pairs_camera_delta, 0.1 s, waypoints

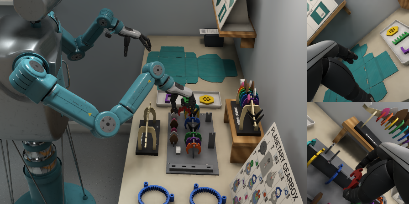R 124 33 1594, 10 84 53, 99 -6 -10, 30, tips 15 16 124, 15 77 125, 6 44 65. L -78 -243 1905, 21 81 55, -97 23 2, 96, tips 15 12 123, 21 -106 124, 4 -106 125. Base. Camera 1013, 0 -84 -54

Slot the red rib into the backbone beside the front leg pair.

R: position x=-30 y=-15 z=-1 rotation rx=-0.2 ry=-0.5 rz=+0.5 grip=-14 thumb thumb_x=+1 thumb_y=+14 thumb_z=-2 index index_x=+1 index_y=-13 index_z=-2 middle middle_x=+0 middle_y=+0 middle_z=-2 | L: position x=+0 y=+0 z=+0 rotation rx=+0.1 ry=+0.0 rz=+0.0 | base forward=+0 left=+0 turn_left=+0.0
